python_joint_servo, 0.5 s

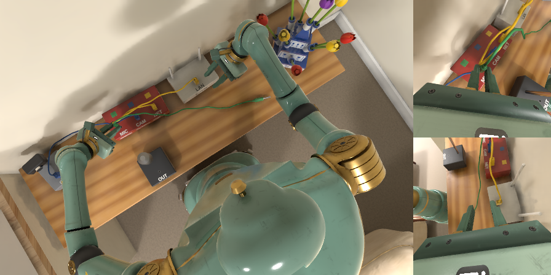R joints 22 12 -5 98 107 -136 -18, 431 -146 180, -4 63 -78, 100 4 -1, 36. L joints 27 41 -36 86 100 -68 -39, 485 212 113, 26 -63 -73, -93 -37 -1, 13. Torso joints 442. Base. Camera 205 26 1227, 7 -5 -100, -54 -84 0
right.servo_j([0.388, 0.212, -0.091, 1.705, 1.867, -2.382, -0.315])
right.gripper.move(0.036)
left.servo_j([0.466, 0.720, -0.620, 1.497, 1.744, -1.182, -0.672])
left.gripper.move(0.013)
torso.move(0.442)
base.move(0.000, 0.000, 0.000)

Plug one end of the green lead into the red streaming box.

left.servo_j([0.463, 0.698, -0.621, 1.458, 1.738, -1.170, -0.707])
left.gripper.move(0.000)
